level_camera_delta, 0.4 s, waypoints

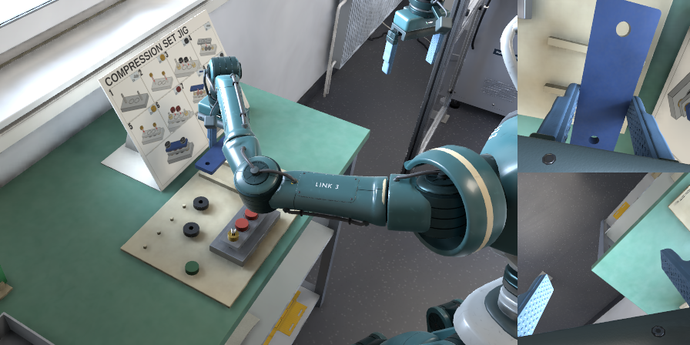R 365 607 1044, 0 100 0, -90 0 -43, 110. L -41 830 994, 0 100 -1, -87 0 50, 48. Base. Camera 933, 4 67 74, 100 -5 0

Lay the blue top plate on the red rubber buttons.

R500500500500500500500 L549485363500500500490 B500500500
